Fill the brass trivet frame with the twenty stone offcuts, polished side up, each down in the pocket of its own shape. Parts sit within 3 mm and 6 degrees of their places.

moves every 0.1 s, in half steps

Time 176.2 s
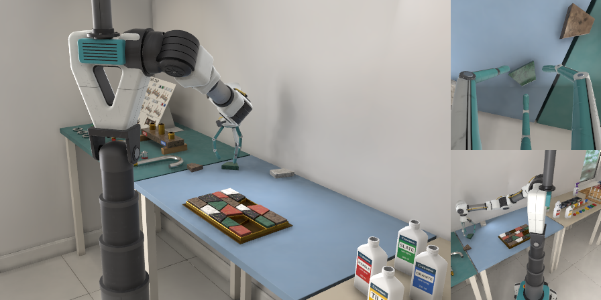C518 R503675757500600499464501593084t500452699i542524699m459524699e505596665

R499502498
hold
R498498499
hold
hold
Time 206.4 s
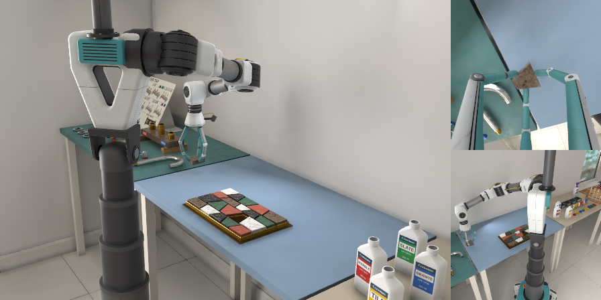C518 R467670742500600501468501405042t500474699i525514699m476514699e515571674

R550486356498554501500e613480417
R551494347498558501500
R549498346498560501500
R551498346498560501500
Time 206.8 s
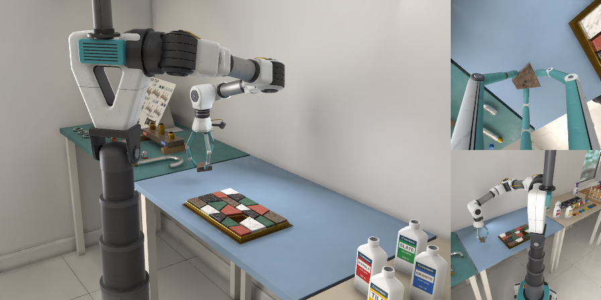C518 R476669717500600501438501421042t500474699i525514699m476514699e534568659

R551496346498560501500
R551496346498558501500
R549496348498558501500t500512497m516488494
R549498348498558501500
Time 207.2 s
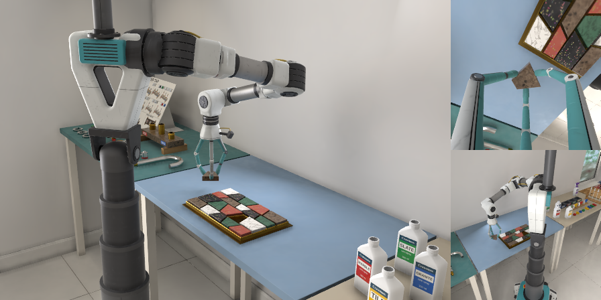C518 R485669691500600501415500447042t500473699i524514699m476514699e548566639

R551498347498560501500e555476369
R551498346498558499500
R551496347498558499500
R551496346498558501500
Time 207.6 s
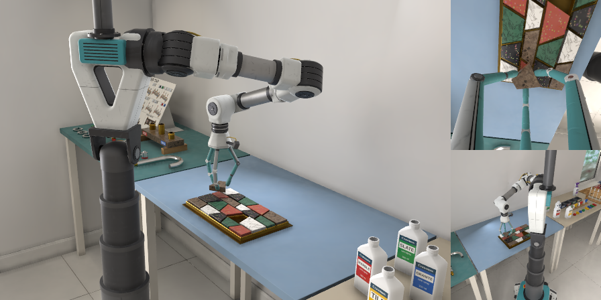C518 R495669665500600500402500479042t500473699i524514699m476514699e557562616

R551496347498560501500
R551500346500560500500
R549504348498558499500
R548508357498554499500
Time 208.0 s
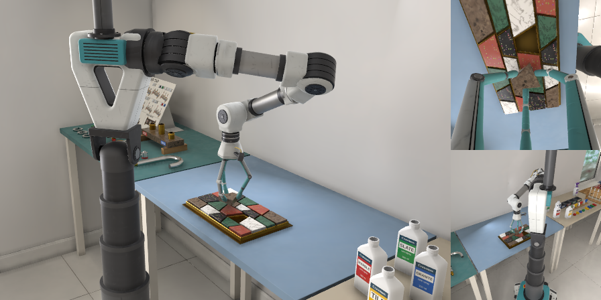C518 R503670642500600500400500510042t500473699i524514699m476514699e560554590

R541512371498548499500
R530514404500536500500
R517516439500524500500
R506512471
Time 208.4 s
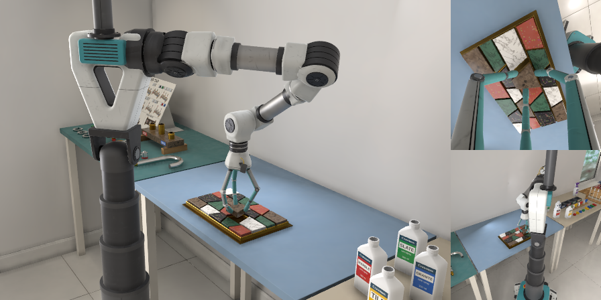C518 R509672624500600500406500533042t500473699i524514699m476514699e558545574

R501510489
hold
Ri485491496m517489495
hold
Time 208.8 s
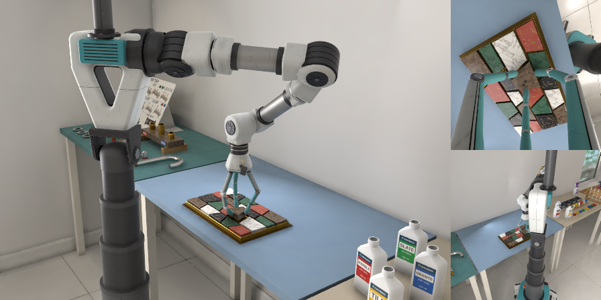C518 R509674623500600500406500535042t500473699i524514699m476514699e558545574

hold
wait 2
R497498503
hold
hold
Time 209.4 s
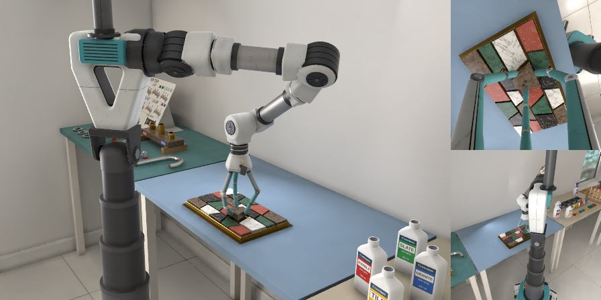C518 R509674623500600500406500535042t500473699i524514699m476514699e558545574

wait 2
R499498498
R502502499500502500500
R504506499
R502508499
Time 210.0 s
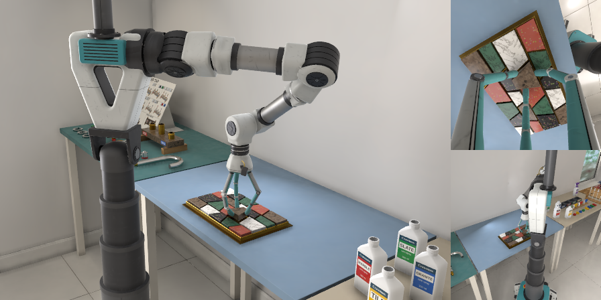C518 R510675623500600500407500535042t500473699i524514699m476514699e558545575

R498508499
R498508499
R498508499
R498508499
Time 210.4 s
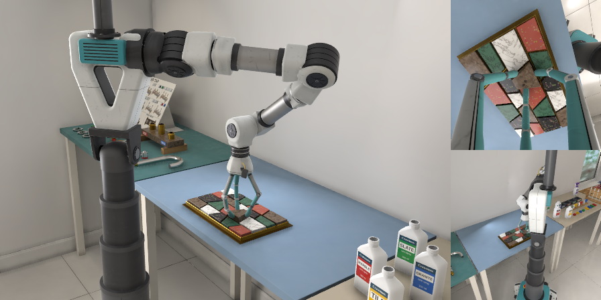C518 R510676623500600500406500535042t500473699i524514699m476514699e558546575

hold
R496502499
hold
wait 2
R498498499t500509498i489493497m513491496
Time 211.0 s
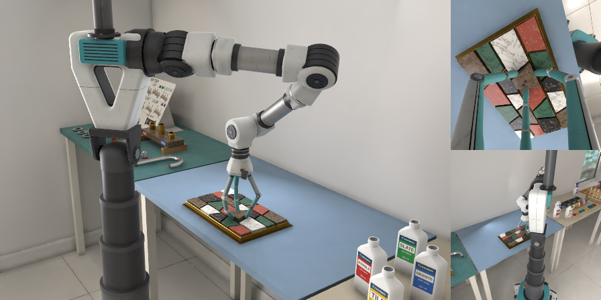C518 R510677623500600500406500535042t500473699i524514699m476514699e558547576

R498500499t500503499i496498499m504497499
Rt500499500i500501500m499500500
Rt500499500i501501500m499501500
R498496501t500499500i502501500m499501500
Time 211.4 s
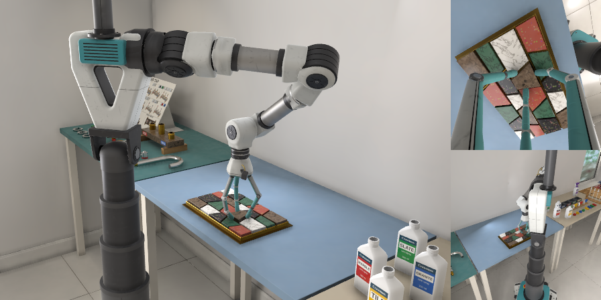C518 R510678623500600500406500535045t500471699i526515699m475515699e558547576

R496494501t500498500i502501500m498501500
R496490501t500494500i505503500m494503500
R496482499t500489500i509505500m490506500
R498462501500494500500t500485500i513507500m487508500
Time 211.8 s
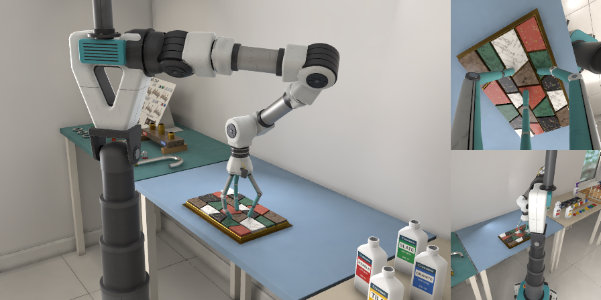C518 R510676623500600500406500535064t500462699i533519699m467519699e558546576

R498438507500484500500t500483501i515508500m486508500
R495418520500458500500t500483501i515509500m485508500
R493408533500434500500t500483500i515509500m485508500e491472463
R493402548500412500500t500484500i514509500m485509500e493482471
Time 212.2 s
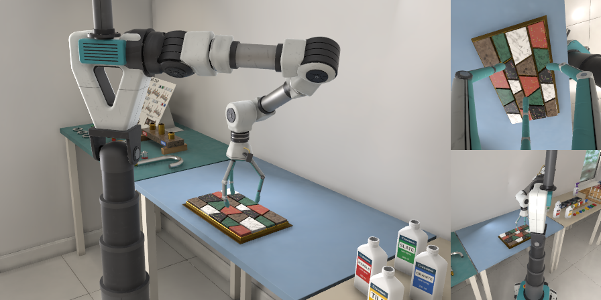C518 R510663627500600500401500510110t500438700i553531700m447530700e557542571

R495400554500398500500t500484500i514508500m486509500
R495400556500392500500t500484500i514508500m486509500
R493402556500390500500t500484500i515508500m486508500
R493408554500396500500t500484500i515508500m485508500
